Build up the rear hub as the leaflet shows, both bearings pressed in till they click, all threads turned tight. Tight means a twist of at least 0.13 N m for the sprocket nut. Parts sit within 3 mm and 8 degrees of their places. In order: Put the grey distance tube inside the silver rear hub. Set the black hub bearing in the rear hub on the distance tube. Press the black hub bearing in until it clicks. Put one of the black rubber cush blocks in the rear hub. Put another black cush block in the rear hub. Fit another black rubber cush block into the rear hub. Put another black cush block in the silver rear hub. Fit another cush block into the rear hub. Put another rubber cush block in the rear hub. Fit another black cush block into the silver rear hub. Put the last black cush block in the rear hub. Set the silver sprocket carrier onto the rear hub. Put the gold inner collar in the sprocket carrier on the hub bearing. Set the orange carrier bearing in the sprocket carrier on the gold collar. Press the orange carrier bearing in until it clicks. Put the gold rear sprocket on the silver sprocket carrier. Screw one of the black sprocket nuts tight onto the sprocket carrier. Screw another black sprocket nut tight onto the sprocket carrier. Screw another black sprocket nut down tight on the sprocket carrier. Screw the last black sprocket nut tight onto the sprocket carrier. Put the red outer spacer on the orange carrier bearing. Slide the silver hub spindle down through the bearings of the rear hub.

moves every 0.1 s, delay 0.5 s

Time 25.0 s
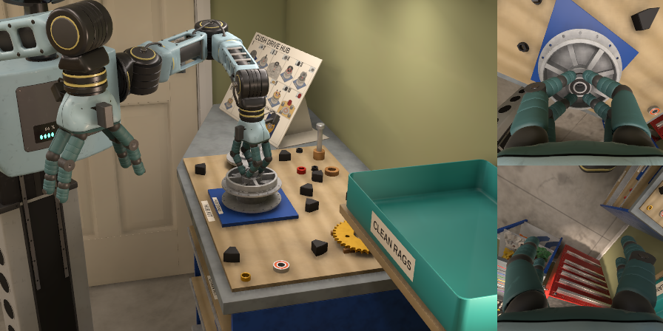C524 R442601470500600500572500569112t519434631i519566631m481566631r481434631e376566502 L502666617500600500569500427008t520511630i519487631m481488630r481511630e474602688

Li503517492m503517492r503484492
L499500500t497489495i503517492m503517492r503484492
Li503517492m503517492r503484492
Li503517492m503517492r503484492
Lt498489495i503517493m503517492r503484493
Li503517493m503517492r503484493
Li503517493m503518492r503484493
L499501501i503517493m503518492r503484493
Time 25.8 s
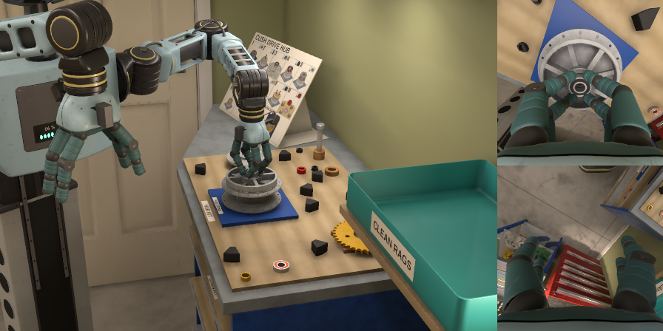C524 R442601470500600500572500569112t519434631i519566631m481566631r481434631e376566502 L502666617500600500569500427008t519511630i519487630m481488630r481511630e474602688

Li503517493m503518492r503484493
Lt499494498i502510497m502510496r502491497
Lt500499500i500501500m500501500r500499500
Lt500502500i500498500m500498500r500502500
L499501500t500504500i500496500m500496500r500504500
Lt499509500i500491500m500491500r500509500
Lt499511500i500490500m500489500r500511500
Lt499511500i500489500m500489500r500511500
Li500491500m500491500r500508500
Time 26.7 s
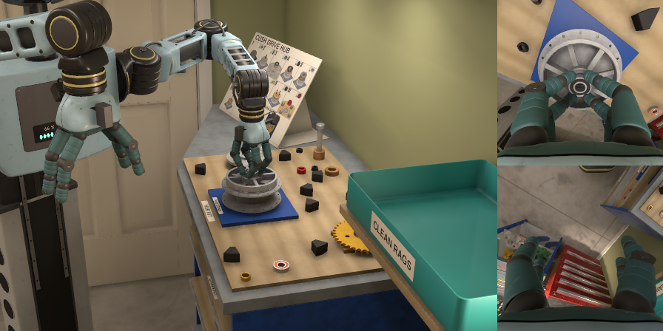C524 R442602470500600500572500569112t519434631i519566631m481566631r481434631e376566502 L502666617500600500569500427010t520512631i519486631m481487631r481513631e474602688

Lt500501500i500497500m500497500r500502500
Lt500498501i500502501m500501501r500499501
Lm500503501
Lr500498500
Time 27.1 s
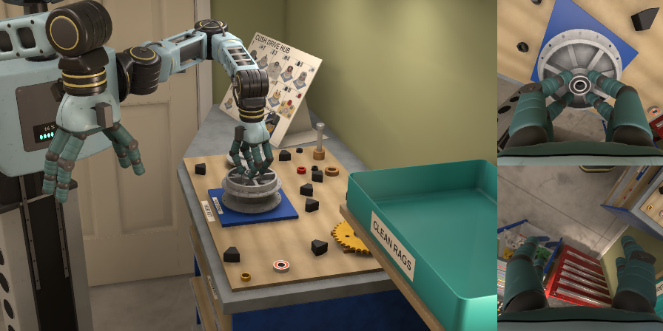C524 R442602470500600500572500569112t519434631i519566631m481566631r481434631e376566502 L502666617500600500569500427026t519522631i519479630m481480630r481521631e474602688

L498497500t500499500i500502500
L498494500499500501500m500501500r500499500
L496491498497500503500
L493490495493500507500
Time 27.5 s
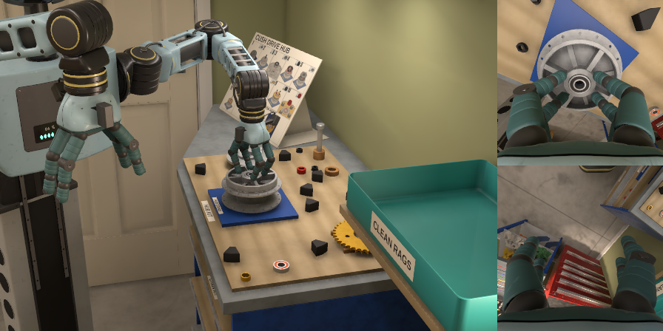C524 R442601470500600500572500569112t519434631i519566631m481566631r481434631e376566502 L502667617500600500569500427033t519524631i519475631m481475631r481525631e474602688

L491491493491500509500
L491494492492500509500
L492496494494500507500
L495497496496500504500
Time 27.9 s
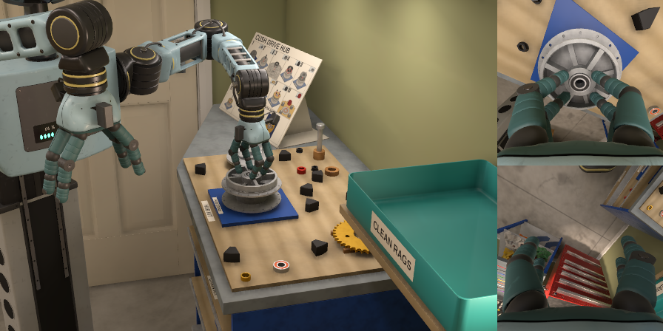C524 R442602470500600500572500569112t519434631i519566631m481566631r481434631e376566502 L501665617498600499569500427030t519523631i519477631m481477631r481523631e474602688

L497498498
hold
hold
L498500500t500495500i500505500m500506500r500495500
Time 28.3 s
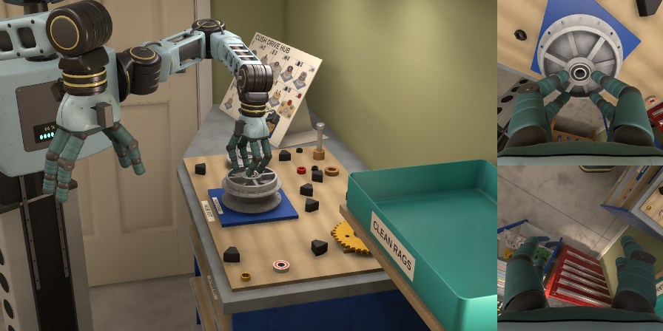C524 R442601470500600500572500569112t519434631i519566631m481566631r481434631e376566502 L499663615490599491569500427030t519523631i519477631m481477631r481523631e473602689

L498501500
Lt500495500i500505500m500506500r500495500
L498501500t500495500i500505500m500506500r500495500
L498501500t500495500i500505500r500495500
L498501500t500496499i500506498m500506498r500494498
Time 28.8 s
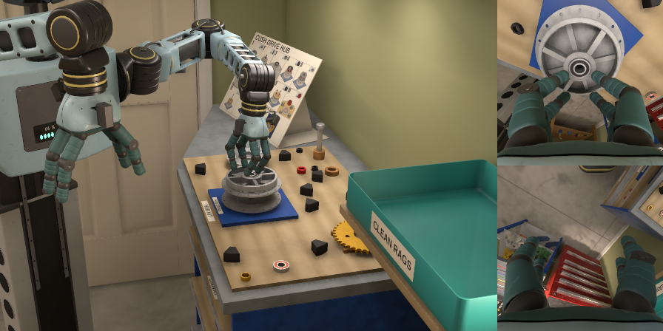C524 R442601470500600500572500569112t519434631i519566631m481566631r481434631e376566502 L499663614488599489569500427030t519523631i519477631m481477631r481523631e472602689

L498501500t500498500i500503500m500502500r500497500
L499501500
L499502499
L499502499
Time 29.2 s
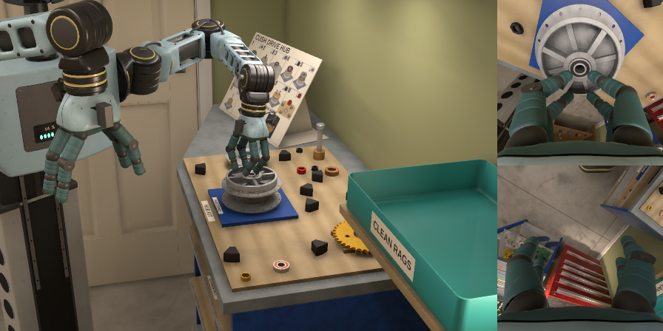C524 R442601470500600500572500569112t519434631i519566631m481566631r481434631e376566502 L498664614488599489569500427017t519517631i519483631m481484631r481517631e472602689

L498504499
L498505500
L498507500
L498508500
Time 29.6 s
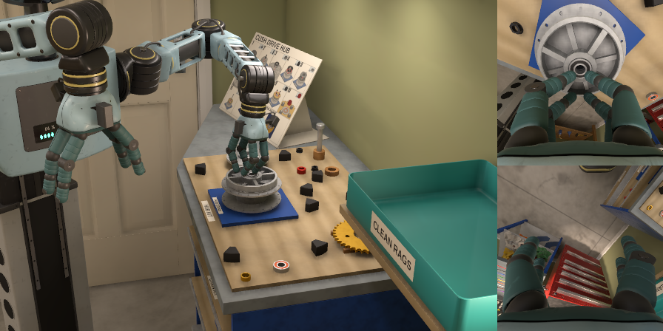C524 R442601470500600500572500569112t519434631i519566631m481566631r481434631e376566502 L498664614488599489569500427011t519514631i519487631m481487631r481513631e473602689

L498510500
L498511499
L498512499i500499501
L498512499
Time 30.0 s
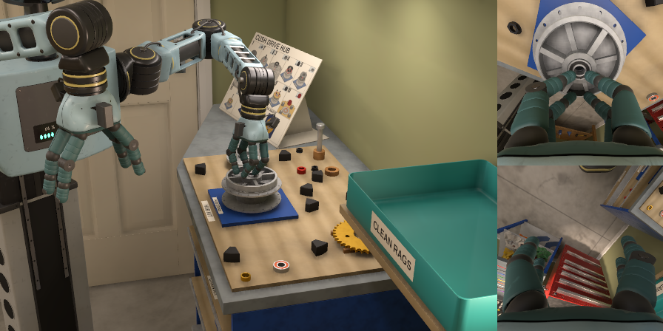C524 R442601470500600500572500569112t519434631i519566631m481566631r481434631e376566502 L498665614489599489569500427011t519514631i519487631m481487631r481513631e473602689

L498513499e503505498
hold
L498513500
Lm500502499r500498499
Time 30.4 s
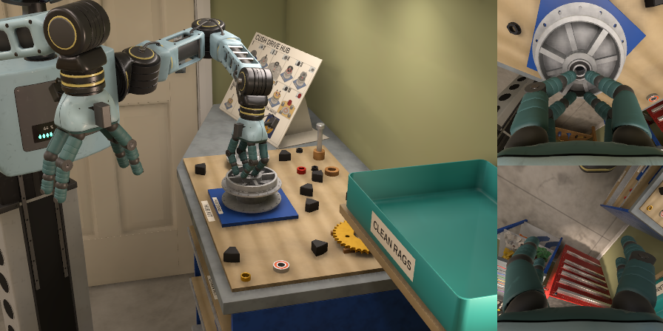C524 R442601470500600500572500569112t519434631i519566631m481566631r481434631e376566502 L498666614490599490569499427011t519514631i519487630m481487631r481513631e473602689

Lt500496499i500507498m500510496r500490496
Lt500491497i500514495m500516493r500484493
L498513500t500489496i500517493m500517492r500482492
Lr500488494
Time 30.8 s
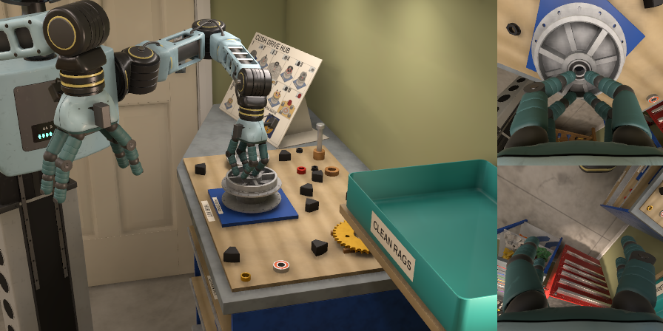C524 R441602470500600500572500569112t519434631i519566631m481566631r481434631e376566502 L498666613491599490569499427011t519513630i519486630m481487631r481513631e474603688

L495510503t500512504i500484505m500485503r500515503
L494504505t499519505i500481505m500483503r500518503
L495498505t499521505i500482504
L498493503t499521505i500483503
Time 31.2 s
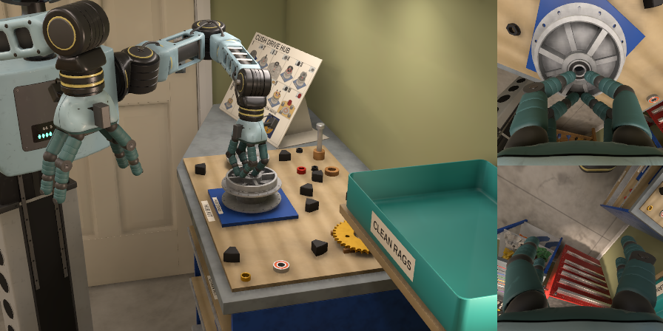C524 R442602470500600500572500569112t519434631i519566631m481566631r481434631e376567502 L499666613492599490569498427003t519511629i519492628m481494629r481506628e474603688

L500489500t499519504i500482503m500496500
L501489499t500514503i500487502
Lt500498500i500497501
Lt500491499i500502500
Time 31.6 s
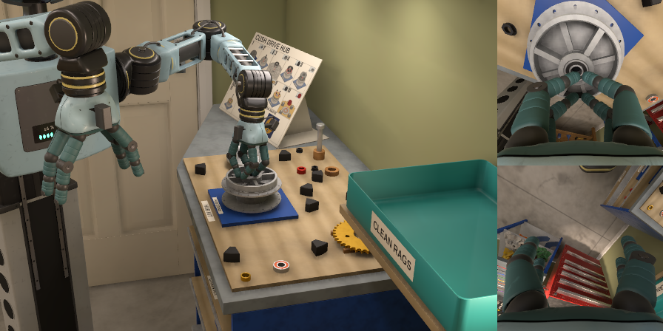C524 R442601470500600500572500569112t519434631i519566631m481566631r481434631e375566502 L498666613491599490569498427007t519514628i519491628m481483631r481517630e473603689

Li500504500
Lt500494499
hold
hold
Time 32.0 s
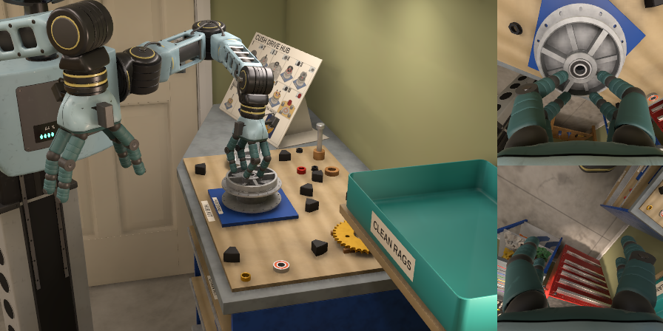C524 R443602470500600500572500569112t519434631i519566631m481566631r481434631e376566502 L498664614489599489569500427044t518533633i519473631m481477631r481523631e473602689

hold
L500492498t500511500i500489500m500488500r500512500
L503485493t500516500i500484500m500484500r500516500
L513483478500501500500
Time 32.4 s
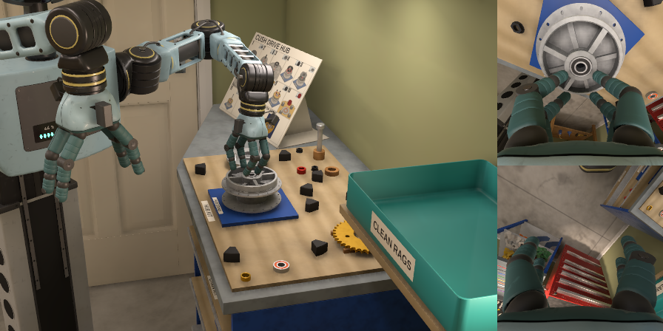C524 R442601470500600500572500569112t519434631i519566631m481566631r481434631e376566502 L498663614489599489569500427031t518524632i519476631m481477631r481523631e472602689

L524486463499502501500
L533495450
L538503442499502501500
L539509439499502501500
